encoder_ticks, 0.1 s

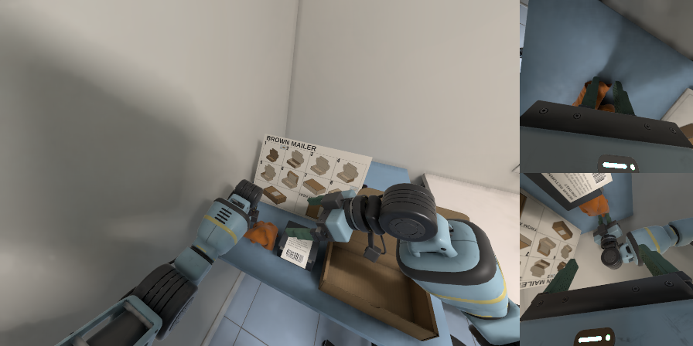R joints 54 36 -27 132 58 -80 6, 458 -108 999, 45 62 -64, -80 60 2, 110. L joints 66 -8 -31 58 5 -98 -74, 584 64 766, 10 14 -99, 97 -25 7, 26. Torso joints 437. Base. Camera 182 0 1359, 78 0 -63, 0 -100 0
2664,2459,1741,3555,2706,1143,2115,110,2801,1952,1696,2710,2108,930,1201,26,437,0,0,2048

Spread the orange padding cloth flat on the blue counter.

2666,2459,1741,3554,2707,1143,2114,110,2800,1952,1696,2706,2108,936,1202,26,436,0,0,2048
